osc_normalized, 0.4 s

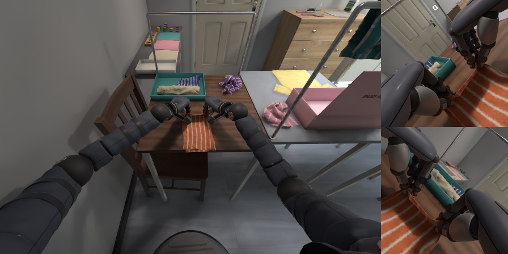R 682 -125 839, 39 17 -90, 82 37 43, 0, tips 15 38 126, 23 51 126, 4 52 127, -13 47 122, -27 49 109. L 686 -28 838, 36 -22 -91, -77 47 -43, 0, tips 16 -38 125, 23 -50 126, 4 -49 126, -13 -46 121, -28 -49 109. Base. Head -4 48. Camera 129 -6 1347, 67 -5 -74, -7 -100 0

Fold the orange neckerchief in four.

[-0.119, 0.003, 0.106, 0.014, -0.029, 0.001, 1.00, 0.000, 0.000, 0.000, 0.000, 0.000, 0.000, 0.000, 0.000, 0.000, 0.000, 0.000, 0.000, 0.000, 0.000, 0.000, -0.117, 0.005, 0.107, -0.018, -0.033, 0.000, 1.00, 0.000, 0.000, 0.000, 0.000, 0.000, 0.000, 0.000, 0.000, 0.000, 0.000, 0.000, 0.000, 0.000, 0.000, 0.000, 0.000, 0.000, 0.000, 0.000, 0.000]
